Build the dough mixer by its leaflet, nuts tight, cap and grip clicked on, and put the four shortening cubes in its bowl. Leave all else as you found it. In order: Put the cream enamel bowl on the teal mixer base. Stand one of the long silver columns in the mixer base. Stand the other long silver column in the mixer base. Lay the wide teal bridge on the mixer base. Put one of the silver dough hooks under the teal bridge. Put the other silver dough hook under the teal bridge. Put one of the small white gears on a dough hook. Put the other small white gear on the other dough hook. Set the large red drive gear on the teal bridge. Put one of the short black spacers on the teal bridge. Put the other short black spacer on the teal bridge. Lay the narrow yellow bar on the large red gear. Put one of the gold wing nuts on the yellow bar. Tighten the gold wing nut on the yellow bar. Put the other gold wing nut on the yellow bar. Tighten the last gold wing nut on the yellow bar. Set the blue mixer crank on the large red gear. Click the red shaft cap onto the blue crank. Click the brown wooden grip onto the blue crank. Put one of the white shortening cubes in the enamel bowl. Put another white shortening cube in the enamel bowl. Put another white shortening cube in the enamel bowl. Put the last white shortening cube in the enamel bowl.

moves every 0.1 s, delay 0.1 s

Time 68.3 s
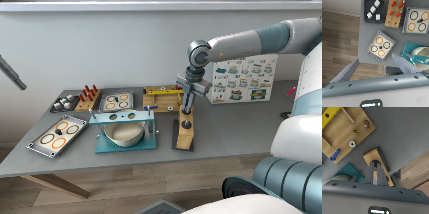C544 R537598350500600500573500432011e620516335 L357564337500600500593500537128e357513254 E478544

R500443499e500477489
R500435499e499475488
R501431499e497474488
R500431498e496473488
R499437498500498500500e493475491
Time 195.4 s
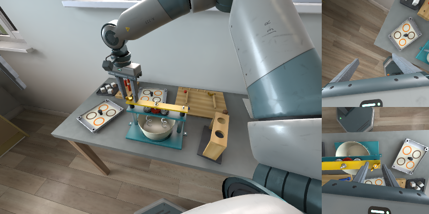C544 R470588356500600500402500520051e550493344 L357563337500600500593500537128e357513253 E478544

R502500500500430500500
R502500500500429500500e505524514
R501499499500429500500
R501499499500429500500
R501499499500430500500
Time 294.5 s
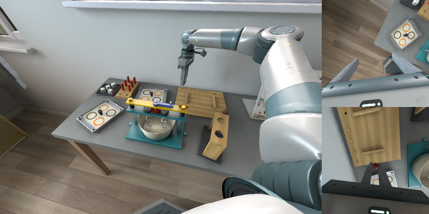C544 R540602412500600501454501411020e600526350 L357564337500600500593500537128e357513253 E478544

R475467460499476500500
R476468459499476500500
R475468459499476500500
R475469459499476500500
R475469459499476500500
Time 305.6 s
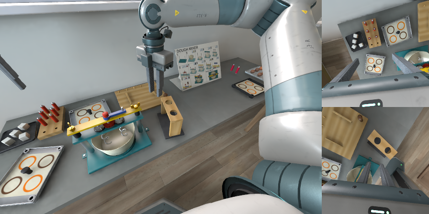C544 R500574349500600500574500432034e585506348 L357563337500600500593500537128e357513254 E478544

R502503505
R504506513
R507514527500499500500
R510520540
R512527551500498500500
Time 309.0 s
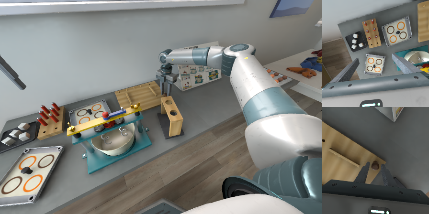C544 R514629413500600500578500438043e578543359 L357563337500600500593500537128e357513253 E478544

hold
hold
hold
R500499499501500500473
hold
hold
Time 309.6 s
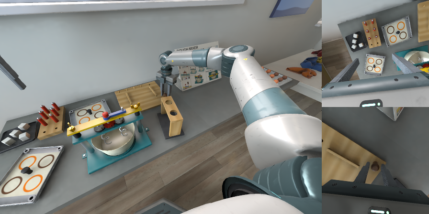C544 R514630413500600500578500438028e578544359 L357563337500600500593500537128e357513253 E478544

hold
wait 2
R501493499
R501484499500499501500
R499469496500496501500
R496456492500492500500
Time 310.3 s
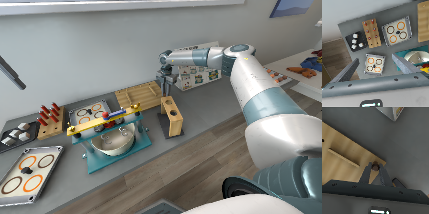C544 R514628413500600501579501438028e579542359 L357563337500600500593500537128e357513253 E478544

R490446482500487500500
R483444472499483499500e497471496
R478445463499481500500e496470496
R474448457499480500500e493471496
R473451454500480500500
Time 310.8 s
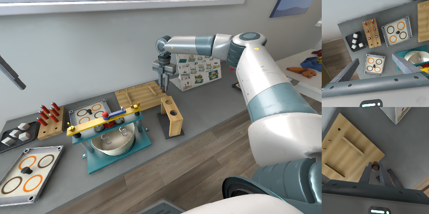C544 R508606403500600500590501456028e580530357 L357563337500600500593500537128e357513253 E478544

R472453453500480500500
R471453452500480500500
R471454452499480500500
R470455451499480500500
R471456451499480500500e478474495
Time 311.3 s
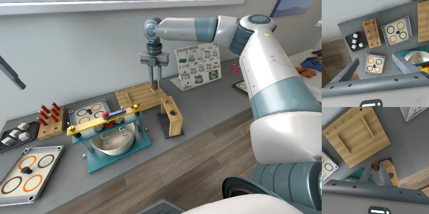C544 R496587384500600501599501484028e576519355 L357563337500600500593500537128e357513253 E478544

R470459449500480500500
R469461448500480500500
R467465445500480500500
R466470444499480500500
R465477443499480500500e464482494
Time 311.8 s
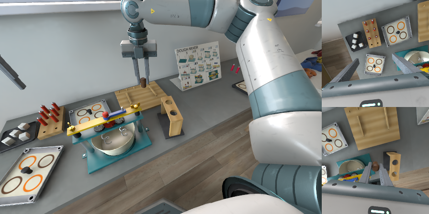C544 R482570363500600501599500513028e566509353 L357563337500600500593500537128e357513254 E478544

R465484442499480500500
R467495444500481500500
R471505450500483500500
R479518463500486500500
R487526477499489501500
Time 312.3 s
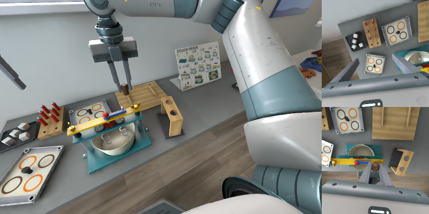C544 R468567341500600501592499539028e551505351 L357563337500600500593500537128e357513254 E478544

R494526489499493501500
R499522495
hold
hold
R501501499
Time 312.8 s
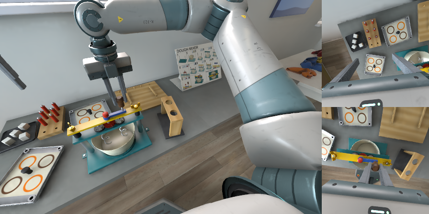C544 R465576337500600500589500546028e549510353 L357563337500600500593500537128e357513253 E478544

hold
hold
hold
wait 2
R503499500
hold
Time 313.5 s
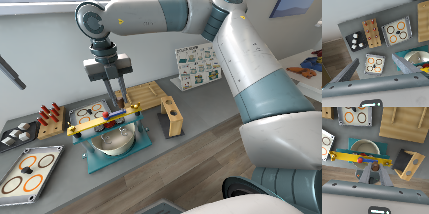C544 R465577337500600500589500546028e549510353 L357563337500600500593500537128e357513254 E478544

hold
hold
R501499499
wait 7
R501501499
R501503499e498500500
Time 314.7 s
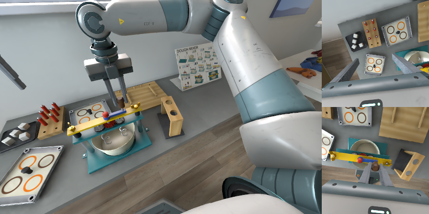C544 R465576337500600500589500546028e549510353 L357563337500600500593500537128e357513254 E478544

R501505499
R501505500
R501505500
R501506500
R501506499
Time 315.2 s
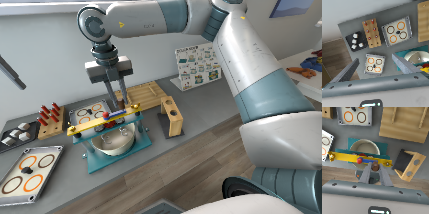C544 R465579337500600500589500546028e549510353 L357563337500600500593500537128e357513254 E478544

R502506499
R502505499
R502505500
R501504500
hold
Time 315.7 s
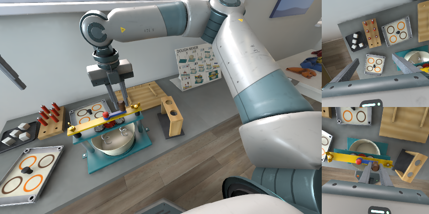C544 R465582337499600500589500546028e549512354 L357564337500600500593500537128e357513254 E478544

R501501499
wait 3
R502501499
R502502499
R502504499
R501506500
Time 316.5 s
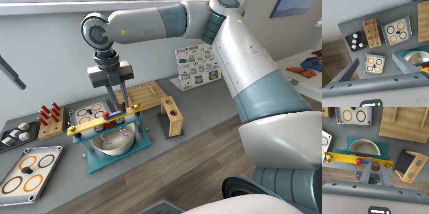C544 R465582337499600500589501546028e549512354 L357563337500600500593500537128e357513254 E478544

R501507500
R501509500
hold
hold
hold
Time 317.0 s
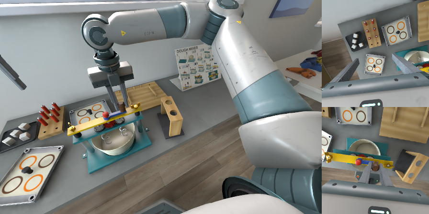C544 R465583337499600500589501546028e549513355 L357564338500600500593500537128e357513254 E478544

R502506499
R502503499
R502501499
R502499499
hold
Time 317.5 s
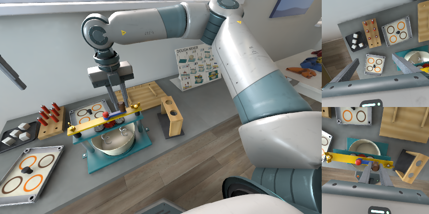C544 R465583337499600500589501546028e549513354 L357564338500600500593500537128e357513254 E478544

hold
R502499499501499500514
hold
hold
R501499500500500500500
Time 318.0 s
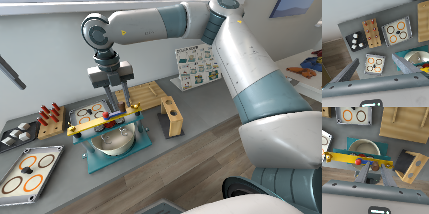C544 R465583337499600501588500547042e549513354 L357563337500600500593500537128e357513254 E478544

hold
hold
hold
E502500
E518501
E547503
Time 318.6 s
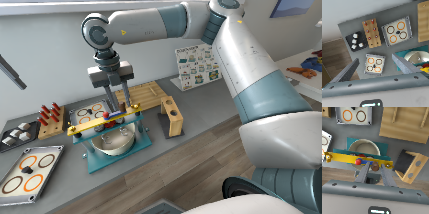C544 R467583338499600501589500545042e551513353 L359563340500600500594500535128e358513256 E479544

E581504
E608505
E620506
E614506
E590504
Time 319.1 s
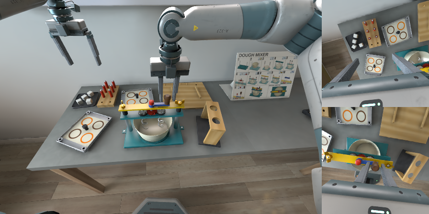C545 R527582342500600501600500495042e607512313 L435563398500600500599500484128e391513326 E509546

E555502
hold
hold
hold
hold
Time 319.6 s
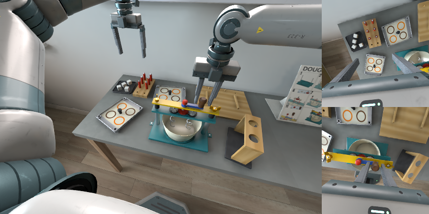C546 R548582336500600501597500476042e622512292 L468563408500600500594500465128e412512346 E520546

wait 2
R501493498 L497503501501499500500
R501485498 L492510504502498500500
R501472498 L482522510504496499500
R504462497500501500500e497481492 L474533516506495498460
R514459494e505480485 L466542522507493497460
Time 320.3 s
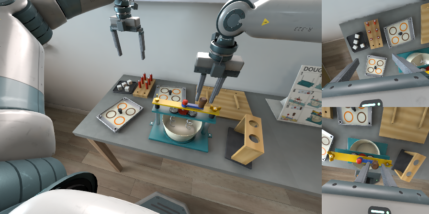C546 R548575336500600501597500476042e621508291 L463569412501600503595500469119e407516346 E520546

R527462490500502500500 L462547525508493497460
R544472485500503500500 L461550526509492498460
R558482482500503500500 L463552525509492498463
R566491479499503500500e544507461 L468557521509492499500
R568497478499503500500e544510458 L474561517509492499500
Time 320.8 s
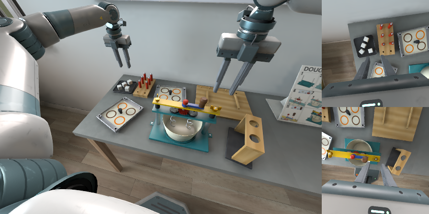C546 R566563330500600501596501472042e634505278 L448590423503599515598500479042e396528343 E520546

R568503477499503499500e543514457 L481565512510492499500
R567507477500503499500e541518457 L488566509510492498500
R567511478500503499500e538521457 L494561505509493498500
R565512478499503500500e535522457 L497552502507494499500
R559512481499503500500e529520461 L500538500
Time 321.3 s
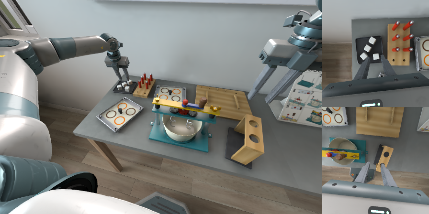C546 R594566322500600501595500468042e651512259 L443617427503596527600500490042e389540341 E520546

R550511483 L500525499
R537508487500502499500 L500513499
R525505491
R513502495
hold
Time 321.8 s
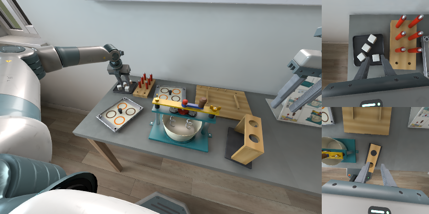C546 R609570317500600500594500466042e658517248 L442624427502596529600500492042e389542341 E520546

L500499499
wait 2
R500499498
hold
L502498499
hold
L502498499
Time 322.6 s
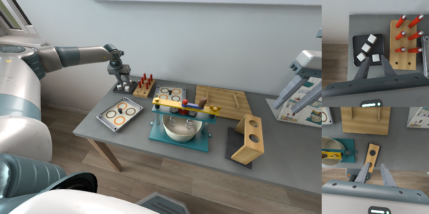C546 R609570317500600500594500466042e658517248 L443624427502596529600500492042e389542342 E520546

hold
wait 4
L501504499500500500497
L501510499500500500496
L501517500
L500521500
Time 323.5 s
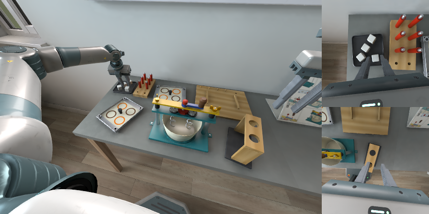C546 R609570317500600500594500466042e658517248 L443626427502596529600500492038e390544342 E520546

L500519500e506505504
L500515499
L501507499
hold
hold
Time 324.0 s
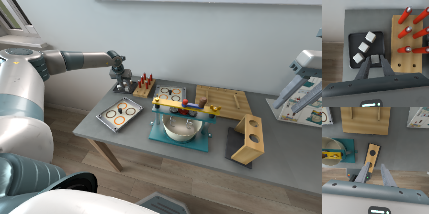C546 R609570317500600500594500466042e658517248 L443632428502596529600500492038e391545343 E520546

hold
L500499499500500500497
L500499499500500500496
hold
L500499499501500500497
hold
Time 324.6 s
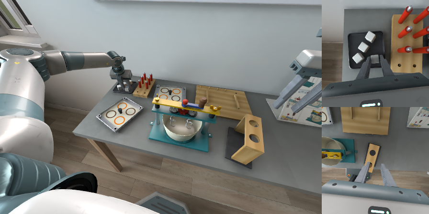C546 R609570317500600500594500466042e658517248 L443633428502596529600500492031e391545343 E520546

L500498499500500500497
L500498499
hold
hold
hold
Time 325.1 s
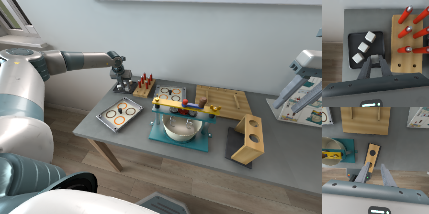C546 R609570317500600500594500466042e658517248 L443633428502596529600500492029e391545343 E520546

L500492498
L500485498
L501472498
L502461496
L508452489500501500500
L515449479500503501500
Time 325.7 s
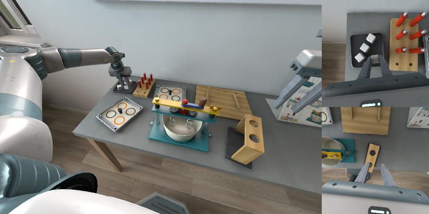C546 R609570317500600500594500466042e658517248 L444623427502596529600500492029e389541341 E520546

L524450468500504501500
L530453460500504501500
L534458454500504501500e498479495
L535462451500504501500e501479497
L536466449500504501500
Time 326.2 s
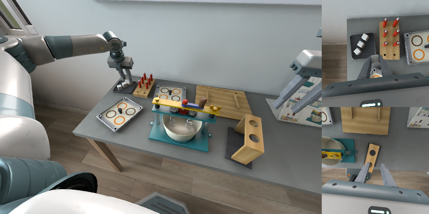C546 R609570317500600500594500466042e658517248 L454604413503595530599501486029e387532338 E520546

L537468448500504501500
L538470448499504501500
L538470447499504501500
L538471447499504501500e516478505
L538471446500504501500e519476506
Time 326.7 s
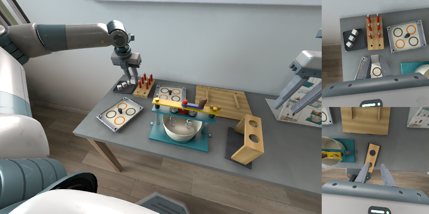C546 R609570317500600500594500466042e658518248 L469592392503595530598503481029e389525339 E520546

L538472445499505501500e522475507
L537473445499504501500e525474507
L537474445499504501500
L537476444500504501500
L537479442500505501500
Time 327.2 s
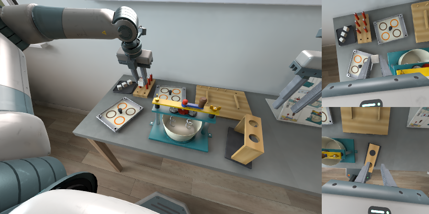C546 R609570317500600500594500465042e658517248 L485580370503595530597505475029e399514341 E520546

L537483441500504501500e539471508
L537489441499504501500e544471508
L539495441499504501500e550471508
L540502442499504501500e556475509
L540507443499504501500e561478508
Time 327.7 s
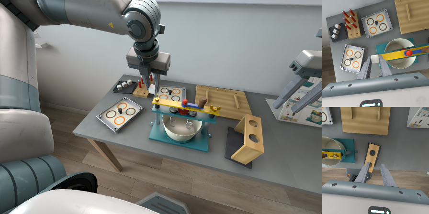C546 R609570317500600500594500466042e658517248 L500575346503595530595507469029e418501344 E520546

R499499499 L540514445500504500500e566484508
L540522448500505500500e570490508
L536533457500505500500e569501510
L531541468499504500500e563512511
L522545482499504501500
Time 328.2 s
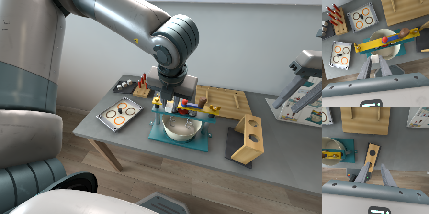C546 R609570317500600500594500466042e657517249 L516583325504595531593508464029e446497347 E520546

L514543494
L507534501
L502524503500501499500
hold
L499505500
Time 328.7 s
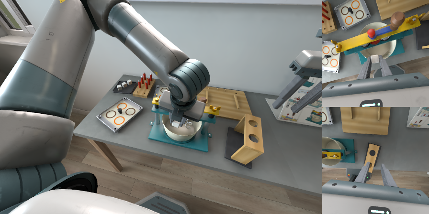C546 R609570317500600500594500466042e657517248 L522599323504595530592509461029e456506351 E520546

hold
hold
hold
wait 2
L498499500
L497499500
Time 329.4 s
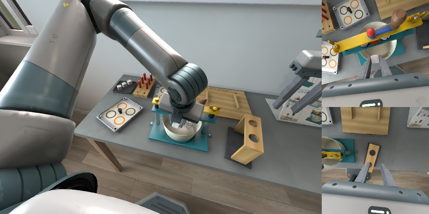C546 R609570317500600500594500466042e657517248 L522599323504595530592508461029e455507352 E520546

hold
hold
hold
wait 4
L499506501
L500515504
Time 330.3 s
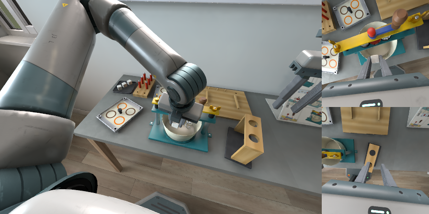C546 R609570317500600500594500466042e657517248 L521600324504595530592508461029e455507352 E520546

L500529509e503523509
L501540513e505531511
L501547515e505537512
L501550515
L500547514
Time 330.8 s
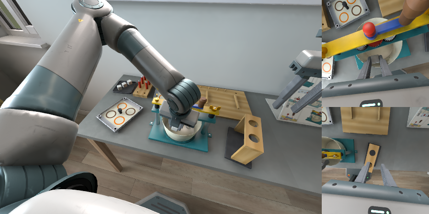C546 R609570317500600500594500466042e657517248 L522616329504595530592508461029e457519356 E520546

L500542512
L500531509
L500521506
hold
L499504501
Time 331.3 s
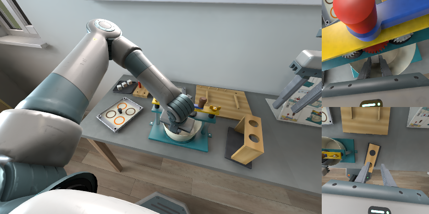C546 R609570317500600500594500466042e657517248 L523629333504595530592508461029e458530359 E520546

hold
hold
hold
L499499500500500500507
hold
hold
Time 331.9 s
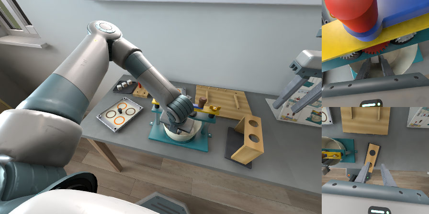C546 R609570317500600500594500466042e657517248 L522629333504595530592508461036e457530359 E520546

L499499499
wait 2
L499493497
L499485495
L498471490
L497458486e498465492
L497445482
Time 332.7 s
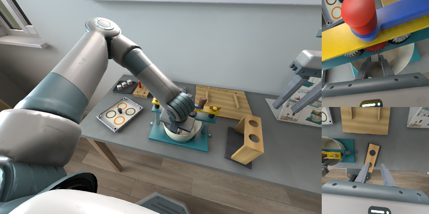C546 R609570317500600500594500466042e657517248 L522623331504595530592508461036e457524357 E520546

L496438480
L495435480500499500500
L493436483500497500500e488451480
L489440493499493500500
L482445505499490500500
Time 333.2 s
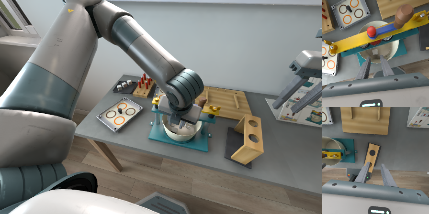C546 R609570317500600500594500465042e657517248 L521598324504595531592508462036e453503350 E520546

L474452522499488500500
L468460537500487499500
L464469547500486499500e439499492
L462476554500486499500e441506492
L461483556500486499500e446511493
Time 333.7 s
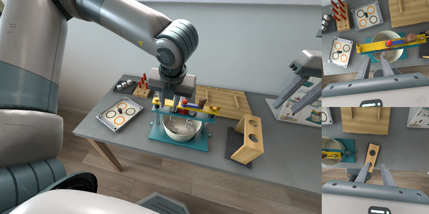C546 R609570317500600500594500466042e657517248 L510580336500595530598507479036e430499346 E520546

L462488558500486500500e452515495
L463492559501486499500e459516495
L463496560501486500504
L464501560501486499500
L465506560501486500500
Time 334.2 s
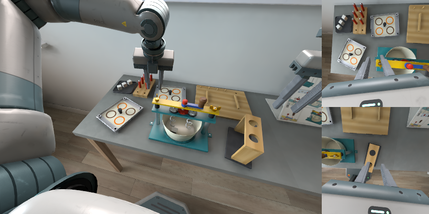C546 R609570317500600500594500466042e658517248 L495576361495596529600505499040e412505344 E520546

L466512560501486499500
L467518559501486499500e487521503
L467521559501486499500e490519503
L467523558502486500500
L467522557502486500500
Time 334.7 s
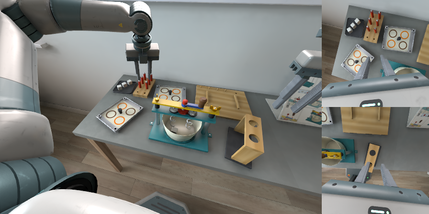C546 R609570317500600500594500466042e658517248 L481582386491596527598504519040e405514344 E520546

L467522557502486500500
L466521557502486499500
L466521557501486499500
L465521557501486499500
L466522556502486499500e513516511
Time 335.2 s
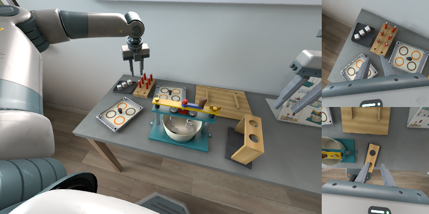C546 R609570317500600500594500466042e658517248 L467592410486596525592503539040e405522347 E520546

L466524556502486500500e517517512
L467524555502486500500e521518513
L467527554502486500500e526520515
L468530553502486500500e531526517
L470536550502487500500e535530517
